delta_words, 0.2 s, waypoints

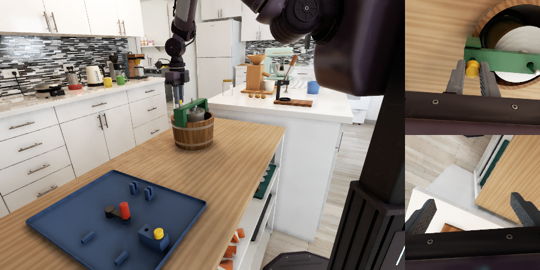R 476 6 908, 0 100 0, -100 0 -6, 110. L -106 202 883, -1 100 0, 48 1 88, 20. Base. Camera 440, -1 38 92, 100 3 0

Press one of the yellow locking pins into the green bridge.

R near 1 tipaway 0 L down 11 near 1 tipaway 0 close 20 B500500500
